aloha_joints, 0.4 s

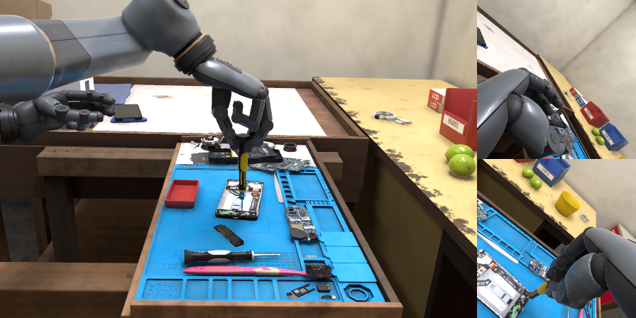R joints 71 45 -67 86 41 -80 79, 727 -154 134, 7 -5 -100, 92 -37 8, 4, tips 16 35 123, 24 55 125, 6 56 124, -14 43 56. L joints 122 13 -128 115 -143 100 61, 540 25 150, 89 -45 -6, -46 -89 -5, 42, tips 17 -17 124, 26 -76 124, 6 -75 124, -13 -41 66. Torso joints 498. Camera 451 -746 353, 39 85 -36, 91 -40 3
[2.124, 0.223, -2.230, 2.002, -2.499, 1.739, 1.056, 0.44, 0.017, -0.017, 0.124, 0.026, -0.076, 0.124, 0.006, -0.075, 0.124, -0.013, -0.041, 0.066, 1.236, 0.792, -1.170, 1.499, 0.718, -1.394, 1.385, 0.04, 0.016, 0.035, 0.123, 0.024, 0.055, 0.125, 0.006, 0.056, 0.124, -0.014, 0.043, 0.056, 0.498]

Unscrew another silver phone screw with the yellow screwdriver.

[2.130, 0.226, -2.227, 2.006, -2.497, 1.738, 1.054, 0.44, 0.017, -0.017, 0.123, 0.027, -0.076, 0.124, 0.006, -0.076, 0.124, -0.013, -0.041, 0.066, 1.394, 0.462, -1.231, 1.027, 0.797, -1.817, 1.898, 0.00, 0.017, 0.046, 0.120, 0.024, 0.050, 0.123, 0.006, 0.050, 0.121, -0.013, 0.043, 0.056, 0.497]
